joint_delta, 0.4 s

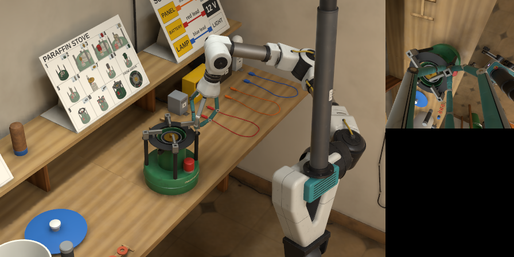R joints 112 34 -83 93 -81 93 60, 566 -35 245, 16 14 -98, -99 0 -16, 17, tips 0 -18 199, 11 6 199, -13 7 199. Torso joints 260. Base. Camera -728 1181 1534, 59 -54 -59, -67 -75 2

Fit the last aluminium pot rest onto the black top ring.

R493499491517482493512485t499510497i496497499m513487493 B500500500
